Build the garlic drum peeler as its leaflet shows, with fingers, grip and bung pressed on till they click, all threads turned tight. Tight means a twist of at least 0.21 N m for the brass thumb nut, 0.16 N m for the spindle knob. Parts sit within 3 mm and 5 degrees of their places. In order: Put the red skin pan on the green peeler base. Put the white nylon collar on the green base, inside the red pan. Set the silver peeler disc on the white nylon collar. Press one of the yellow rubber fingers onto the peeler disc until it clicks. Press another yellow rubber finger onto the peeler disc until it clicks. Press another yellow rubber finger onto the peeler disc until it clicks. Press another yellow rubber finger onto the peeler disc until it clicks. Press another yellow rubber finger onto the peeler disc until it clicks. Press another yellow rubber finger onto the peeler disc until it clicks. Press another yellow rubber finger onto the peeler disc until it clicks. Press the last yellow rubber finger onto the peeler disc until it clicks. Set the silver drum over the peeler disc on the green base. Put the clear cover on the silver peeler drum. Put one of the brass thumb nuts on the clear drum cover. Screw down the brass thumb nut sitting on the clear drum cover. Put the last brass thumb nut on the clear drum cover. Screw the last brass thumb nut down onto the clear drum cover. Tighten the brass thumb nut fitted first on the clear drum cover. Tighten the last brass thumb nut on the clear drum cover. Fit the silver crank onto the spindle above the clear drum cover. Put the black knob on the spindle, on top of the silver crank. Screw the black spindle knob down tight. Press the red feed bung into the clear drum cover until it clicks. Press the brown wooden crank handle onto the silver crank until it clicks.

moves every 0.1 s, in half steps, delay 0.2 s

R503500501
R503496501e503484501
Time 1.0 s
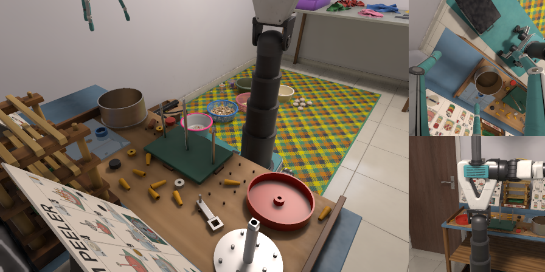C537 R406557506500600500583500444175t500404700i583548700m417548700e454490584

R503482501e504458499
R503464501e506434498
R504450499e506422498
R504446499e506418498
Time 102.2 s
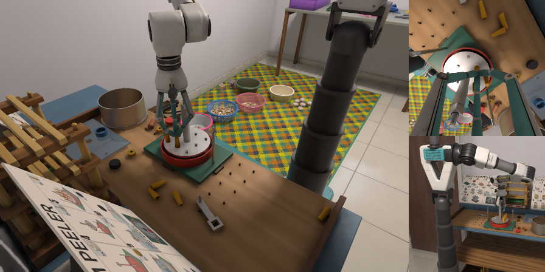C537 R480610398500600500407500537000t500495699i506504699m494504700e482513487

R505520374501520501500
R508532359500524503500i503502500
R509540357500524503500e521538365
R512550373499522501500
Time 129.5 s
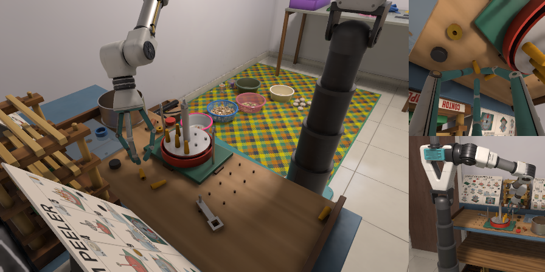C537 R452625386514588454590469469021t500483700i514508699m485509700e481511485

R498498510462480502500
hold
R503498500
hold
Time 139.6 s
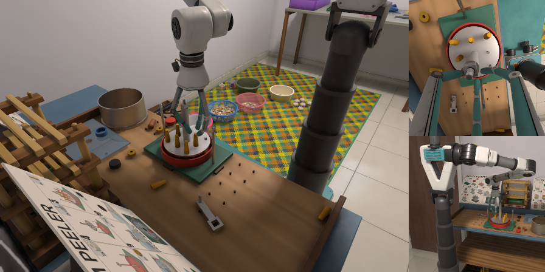C537 R494610400500600500599500512017t500486700i513508699m486508699e478505483

R501504499t500506500i496498500m504498500
Rt500506500i496498500m504497500
R503506500i496497500m504497500
R503508500i496497500m504497500
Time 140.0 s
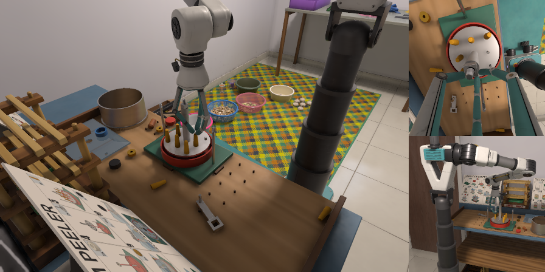C537 R494609400500600500599500512005t500494700i509505699m491506699e478505483

R504510502i495497500m505497500
R504514502t500505498i495497498m504497498e499494501
R503516503t500506497i494496497m506496497
R503518503t500511496i490494495m510494495
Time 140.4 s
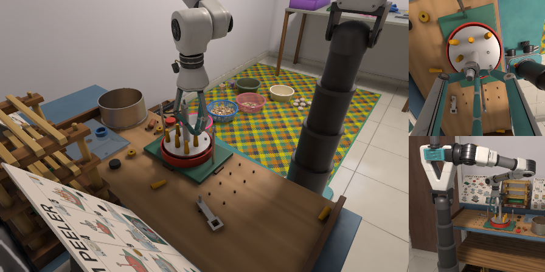C537 R494610400500600500599500512000t500496700i506504701m494504700e478505483

R503520503
R503520506
R504518504
hold
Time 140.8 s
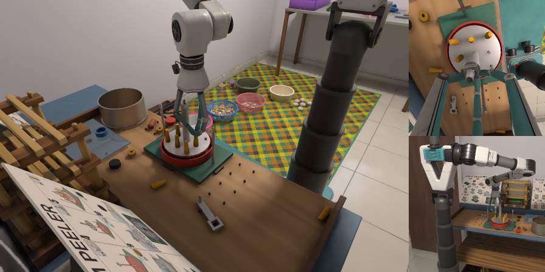C537 R494611400500600500599500512000t500497699i506505700m494505700e478505482

hold
R504512504t500507498i492494496m508494497
R504506502t500498499i499498498m501498498
R500494497501498501500t500489500i507502499m494502500
R498480486498492507500t500486500i509504500m491504500
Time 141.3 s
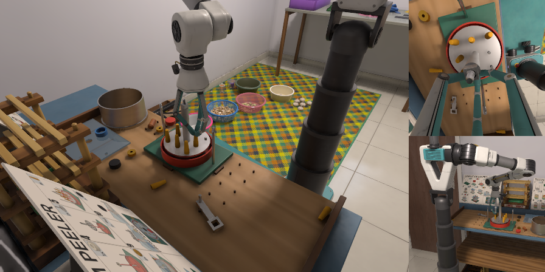C537 R494611400500600500599500512000t500497699i506505700m494505699e478505483

R488470463493480522500t500488501i508504501m492504501
R479468438488464538500t500496501
R471478411486450556500
R460488393485440567500t500501500
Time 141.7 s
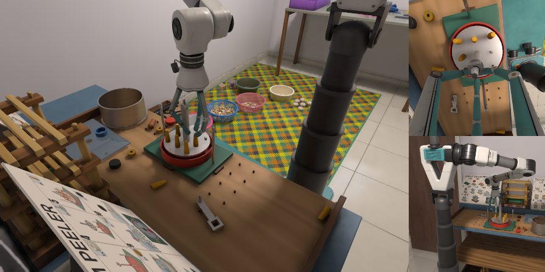C537 R492609398496600499599504516020t500483699i514508699m486508699e478504482

R453510397489444569500
R447536411492452563500
R442570439495468548500e515544451
R441594464495482534500e517544468
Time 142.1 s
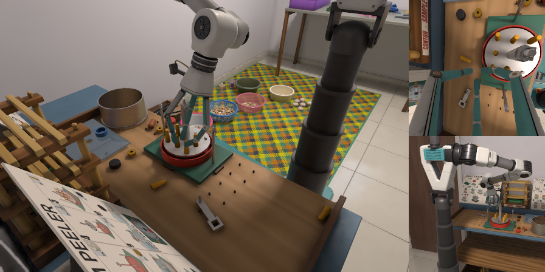C537 R484606381466593486583536542021t500483700i515508699m485508699e478509471

R450592486495492521500e517538482
R463574495
R480544499
R492522500497500503500
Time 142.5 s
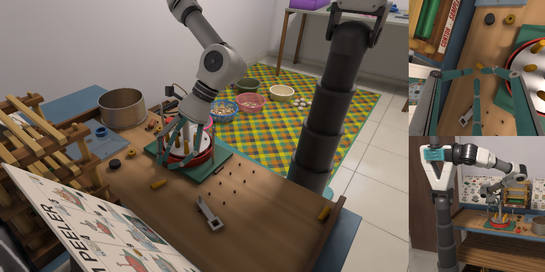C537 R473618373449583478566554552021t500483700i515508699m485508699e481517463

hold
hold
hold
hold
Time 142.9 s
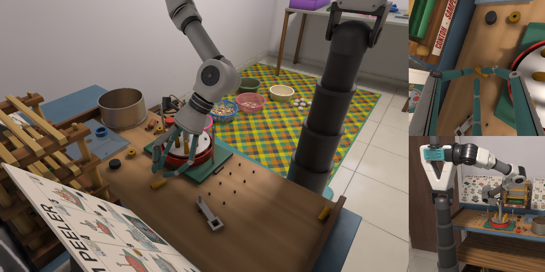C537 R470623372447582477565557551021t500483700i515508699m485508699e482520463

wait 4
R499506499
R497516497
R493532495
R492544494
R490548495
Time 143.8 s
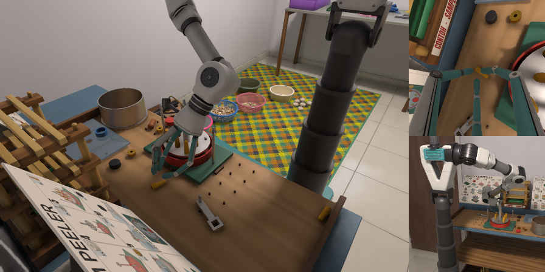C537 R470625372447581477565557551021t500483700i515508699m485508699e483520463

R490546495
R492536497
R497524497t500503500i498499500m502499500
R500514500t500505500i496498500m504498500
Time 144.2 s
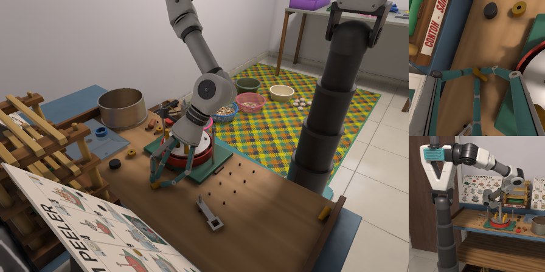C537 R468632371447581477565557551021t500483700i515508699m485508699e484523460

R503508500t500505500i496498500m504498500
Rt500503499i496498499m503498499
R503506500t500507497i491495497m508496497
hold
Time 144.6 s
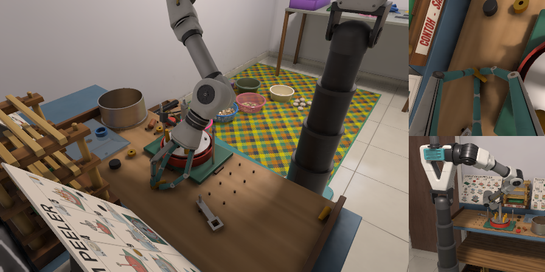C537 R467634371447581477565557551015t500486700i513507700m488507700e485525460

Rt500507498i491496497m508497498
hold
hold
R501498501
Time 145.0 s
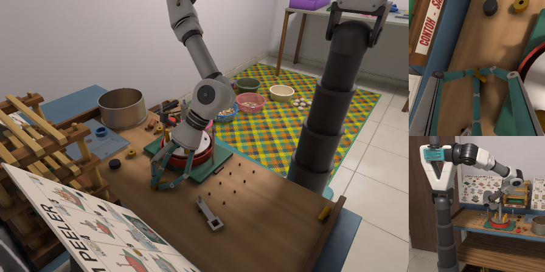C537 R467634371447581477564557551012t500488699i512506699m489505699e485525459

R501492501
R501478501499504499500
R505460503495510494500t500503500i491497497m510497497
R512440511488528484500t500502499i492497497m508496496
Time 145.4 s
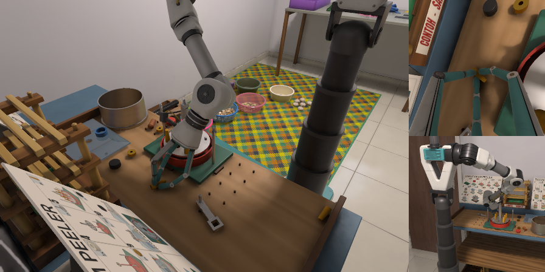C537 R467634371447581477565557551009t500492698i511505699m489506699e485525460

R522424521479548471500t500495502i504503502m496502502
R530412530474570459500i504503502e477454555
R526432525478560466500
hold
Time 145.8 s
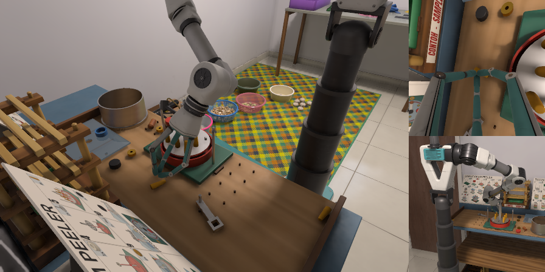C537 R469624373452585479578553534005t500491699i507504698m493504698e483521464

R508488503496514493500
hold
hold
hold
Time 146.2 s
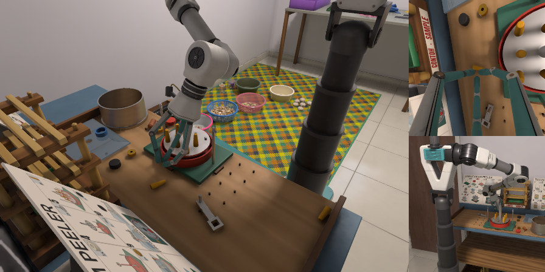C537 R472618376458589482589544512009t500489700i509506699m491506700e481517469

R501506499503490506500t500496500i504502500m496502500
R500512494508478512500t500494500i506503500m494503500
R499524490516458523500
R498532486521446532500
R498532486522446534500
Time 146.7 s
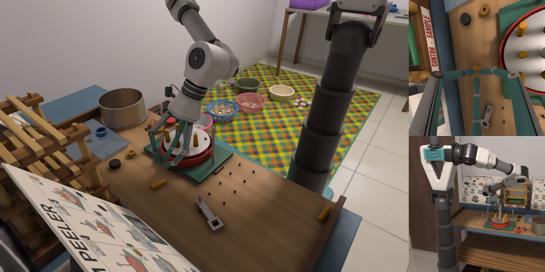C537 R472618375457588481587546516017t500485700i513508699m487507700e481518469

R498526489520456528500
hold
R500506497505486509500
R503502500
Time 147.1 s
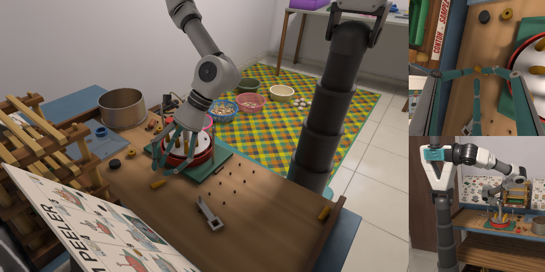C537 R470622373448583478570556545022t500483700i515509699m485509700e482520464

hold
R503502500500500500500
hold
hold
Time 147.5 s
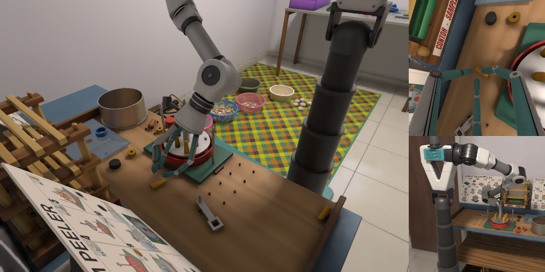C537 R470623373446581477565557551022t500483700i515509699m485509700e483520463

R500508500
R499516499
R495532497
R489546494500498500500
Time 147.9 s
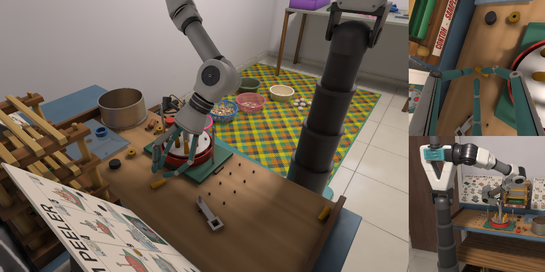C537 R470623372447581477565557550022t500483700i515509699m485509700e483520463

R489550494
R488548495
R492536497
R497524497t500503500i498499500m503499500
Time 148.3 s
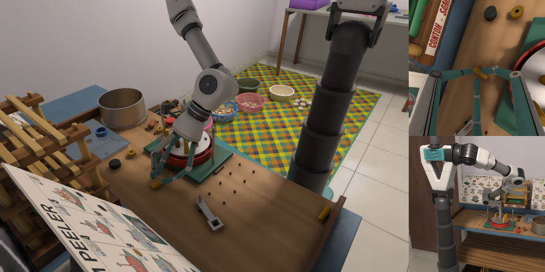C537 R468630372447581477565557551022t500483700i515509699m485509700e484523462

R499512499t500505500i496498500m505498500
R501506499t500505500m505498500
R501506501t500501500i500500501m501500500
R501506501t500504498i495497498m505497498
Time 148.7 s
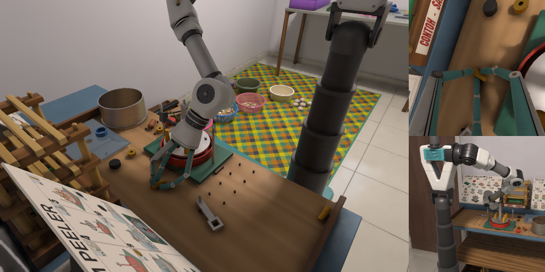C537 R467634371447581476564557551016t500486700i513508699m487507700e485525460

Rt500507497i491495496m508496496
Rm507496497
Rt500507498m508497497
Ri492497498m508497498
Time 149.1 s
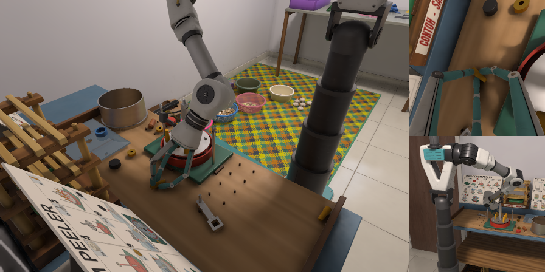C537 R467634371447581476564557551013t500487699i512506699m489505699e485525460

hold
hold
R501500501
R501492501
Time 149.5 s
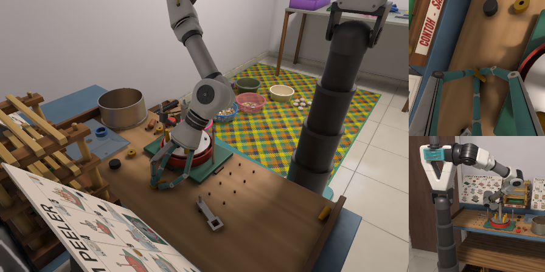C537 R467634371447581476564557551012t500488699i512506699m489505699e485526460

R503476500499504499500
R506456500493512495500e485474513
R511432498479532492500t500501500i491498496m510497496e485472525
R517414495464554484500t500495502i503502502m496502502
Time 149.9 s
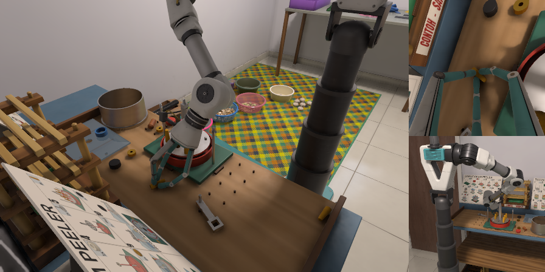C537 R467633371447581476565557551008t500492697i511505699m490505699e485525461

R524400494449576479500
R522422494457564482500
R514454498
Ri501500500
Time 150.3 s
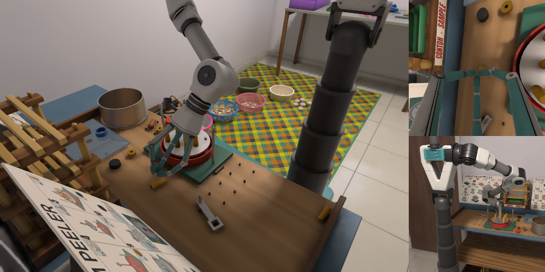C537 R469621371447581476578558523007t500489699i508505699m492505699e483522465

hold
hold
R503508503507488505500t500498500i502501500m498501500
R503518506517474507500t500494500i505503500m494503500
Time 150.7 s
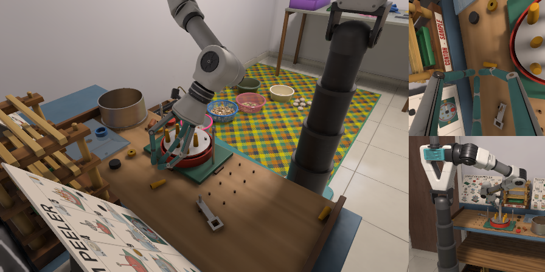C537 R470615370447581476583555503009t500489699i510505699m491505699e483522467

R501532510530452513500m495503500
R499542514540436518500
R499542514539436519500
R501534513532448514500
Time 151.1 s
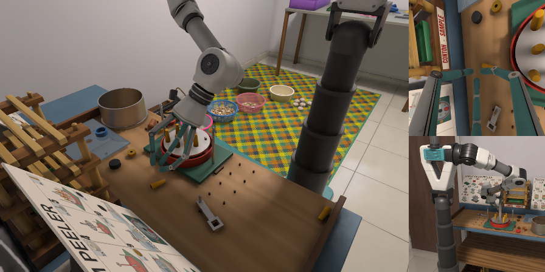C537 R470617371447581476580557517019t500484699i514508699m486508699e483522467

R501520507519470510500
hold
hold
hold
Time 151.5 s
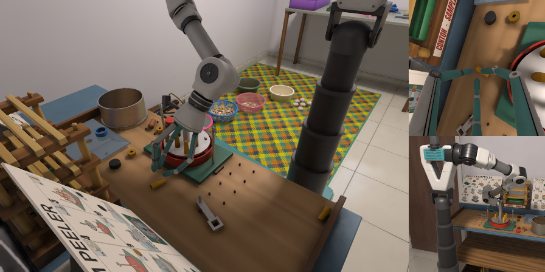C537 R470623373447581475564557551021t500483699i515508699m485508700e482520465

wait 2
R501508499500498500500
R499518499
R495534497
R490546495
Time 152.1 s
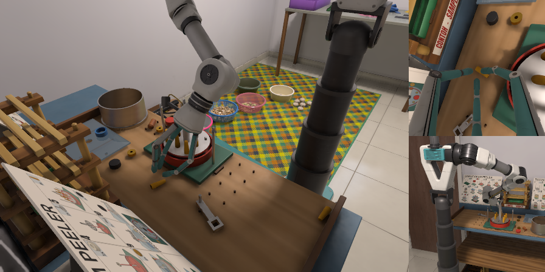C537 R470624373447581475563557553021t500483699i515508699m485508700e482520465

R489550494
R489546494
R493536495
R496524498t500502500i498499500m503499500
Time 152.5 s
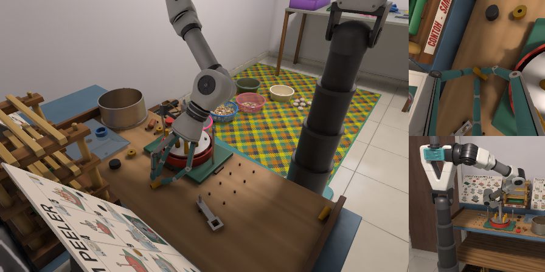C537 R468631372447581475563557553021t500483699i515508699m485508700e484523463

R499514499500498500500t500504500i496498500m504498500
Rm504498500
R503506500t500499500i499500500m501500500
Rt500503499i494497498m505497498
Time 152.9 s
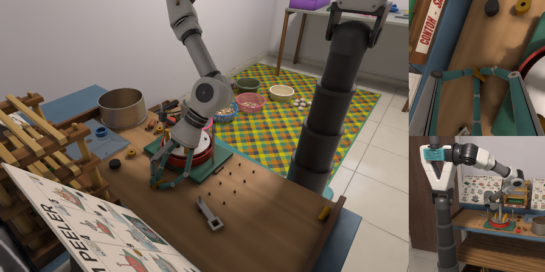C537 R467634371448581474563557553016t500486699i513507699m488507699e485525462

Rt500508497i489494496m510495496
Rt500510496i487494495m512494495
Rt500508497i490496496m511496496
Rt500504499i491498497m509497497
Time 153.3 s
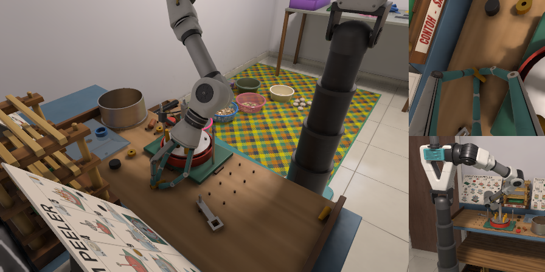C537 R467635371448581474562557553012t500487698i511505699m489505699e485525462

Rt500501501i493499498m508498498
hold
hold
hold
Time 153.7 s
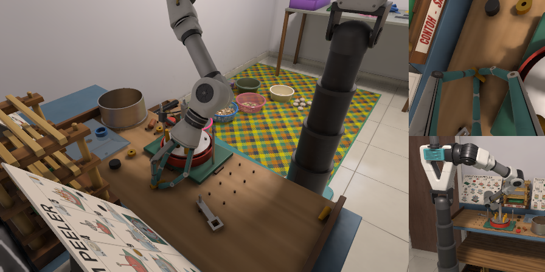C537 R467634371448581474562557553011t500489698i511505698m489505699e485525462

R503500500
R503492500501502499500
R503476500499506499500i492500498m509499497e488478508
R504456499493512495500e485474513
R511432498479532492500t500502499i491499497m510498496e486474526
R517414495464554484500i490498497
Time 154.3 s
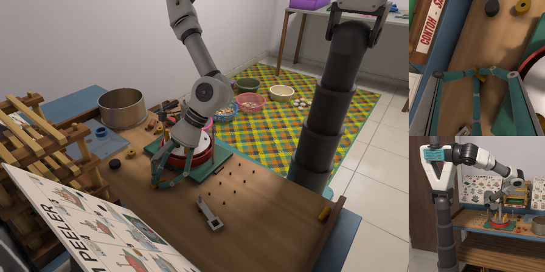C537 R467633371448581475563557553010t500489698i511505699m489505699e485525462

R524396494447580477500m510498497
R529384493436598471500
R533376492428608468500i489498497m511498497
R533374492425612468500t500502500i487497496m513497496e504504531
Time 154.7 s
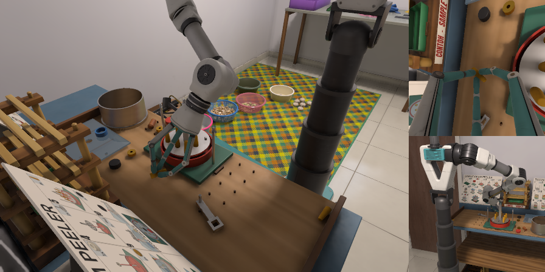C537 R469621371448581474577558525010t500490698i511506699m490505698e483522466

R534374491425612468500t500503499i486497495m514497495e504506523
R534380493427610466500i485496495m515496495e506510516
R546400510434598471500i485496494e510518520
R558426531442584474500m515497494
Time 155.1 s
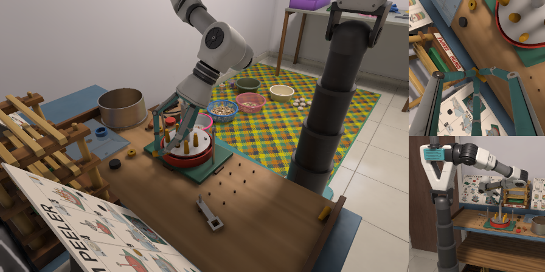C537 R474600369447580474580538453009t500491698i511506699m490505699e484523472

R579466564457564482500t500501500i484496494
R594502590470546487500m516497494
R609528609479532492500m515498495
R616538617483526493500t500501500i485497495e534530577
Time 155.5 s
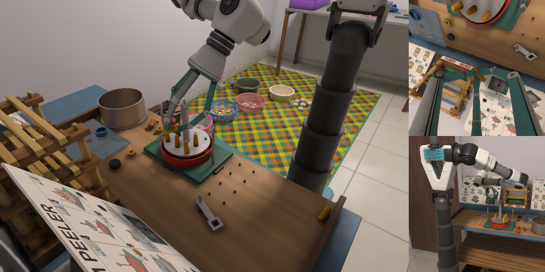C537 R483586373446580473548503412008t500492697i510505699m490504698e487527476

R618542620485522492500e537528577
R615544619485522492500t500498501i487498496m513499496e541526576
R606546615482528492500t500497501i488498496m512500497e544526579
R584548605477536489500
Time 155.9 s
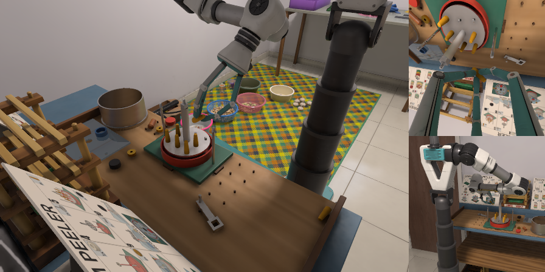C537 R500591392445579473533490406008t500492697i511506699m490505698e493534487

R542552583464554484500m512499496
R498556558450572478500t500503499i493496497m508496497
R456558534438588473500t500500499i496498499m504498499
R430560520431598468500t500501499i494498498m506498498e507464564
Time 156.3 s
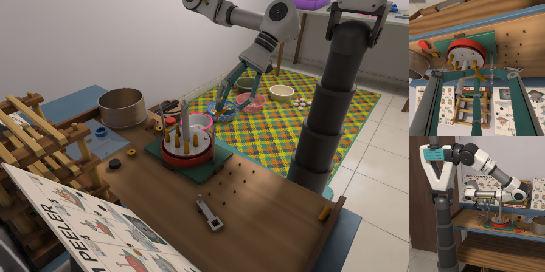C537 R515598409445579473513476404010t500489698i511506699m490505699e501538500

R419560511428600468500t500501499i492498497m508499497e503464554
R420556510431596468500t500503500i491497497m509497497e502468544
R434546508443578473500t500504499i490496496m510496496
R454532506459556481500t500504499i488495496m511496496
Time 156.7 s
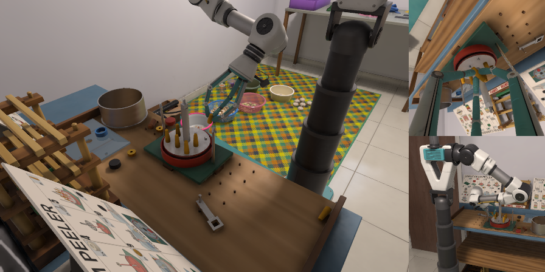C537 R505608414444579473460446426010t500490697i511505699m490504698e503535510

R476518503475532490500t500504498i487495495m512496495
R490508501t500502499i490496496m510498496
Rt500499500i492498497m508499498
Rm508500498
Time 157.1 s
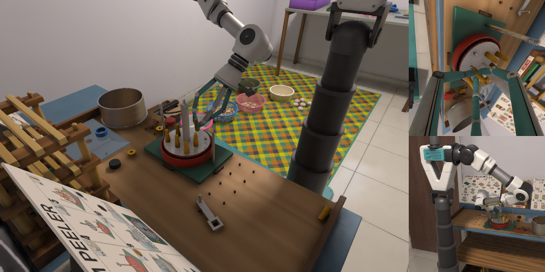C537 R496614415444578473431438462007t500492697i511504698m490503698e505533514

R503500500500500500500
Rt500501500
R503502500499500501500
R503504500498500504500i491499497
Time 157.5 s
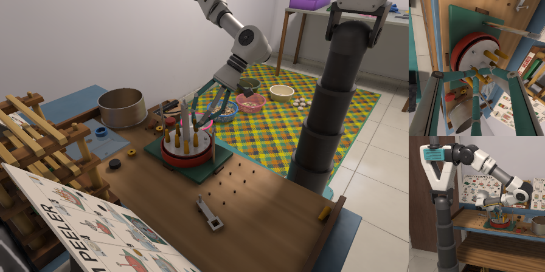C537 R495614415444578473430438465008t500491697i511504698m490503698e505533514

R504506502498500510500
R506508500495500515500
R506512500493500517500
R506516500494500514500m509500497
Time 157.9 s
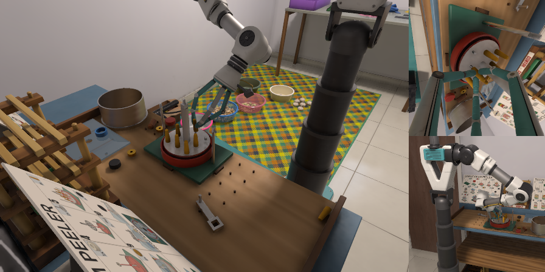C537 R495615415443577472431436466008t500491697i511505698m490503698e505533514

R506518500497500508500
R503518500
R501514499
hold
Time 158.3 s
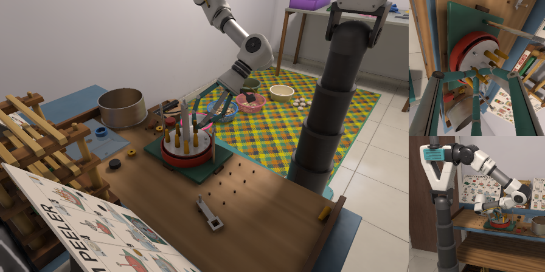C537 R495616415437571470436430468008t500491697i511505699m490504698e508537514

hold
R503502500
hold
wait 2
Ri493499498m507500498
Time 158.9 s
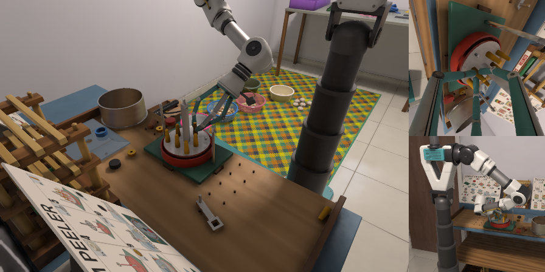C537 R495618415436571470437430468008t500491697i511505699m490504698e509537514

Ri498500499m502500499
Rt500499500i501500500m499500500
Rt500498500i501501500m499501500
Rt500497500i501501500m499501500
Rt500497500i502501500m498502500
Ri502501500
